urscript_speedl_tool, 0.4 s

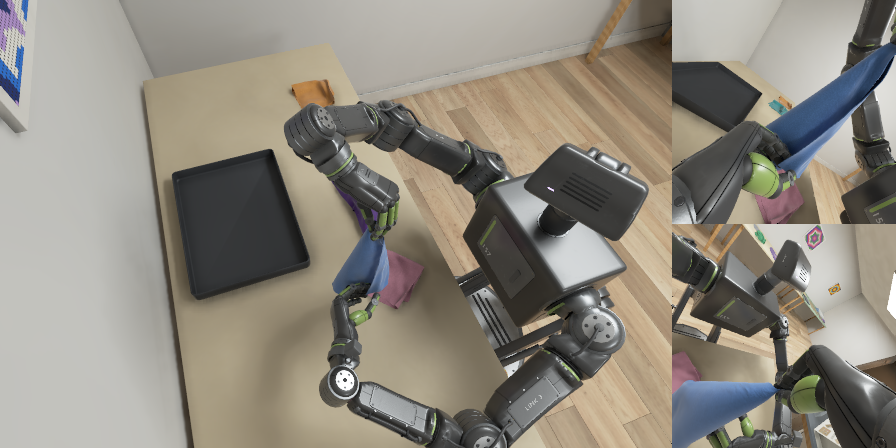R 79 645 392, 7 94 -32, 96 -15 -22, 0, tips 12 40 125, 21 49 125, 4 47 125, -12 47 122, -28 49 109. L 82 872 351, 72 25 65, 67 0 -74, 11, tips 16 -33 124, 21 -61 125, 4 -58 125, -13 -58 122, -28 -60 110. Base. Camera 1835, 0 85 52, 100 0 0

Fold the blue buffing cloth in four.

speedl(in_tool([0.000, 0.000, 0.000, 0.00, 0.00, 0.00]), a=5) # right
rq_move(255) # right
set_thumb([0.000, 0.000, 0.000]) # right
set_index([0.000, 0.000, 0.000]) # right
set_middle([0.000, 0.000, 0.000]) # right
set_ring([0.000, 0.000, 0.000]) # right
set_little([0.000, 0.000, 0.000]) # right
speedl(in_tool([0.000, -0.006, -0.001, 0.00, 0.00, 0.00]), a=5) # left
rq_move(246) # left
set_thumb([-0.001, 0.003, 0.000]) # left
set_index([0.000, 0.012, 0.000]) # left
set_middle([0.000, 0.018, 0.000]) # left
set_ring([0.000, 0.021, 0.000]) # left
set_little([0.002, 0.022, 0.000]) # left
set_base([0.000, 0.000, 0.000])
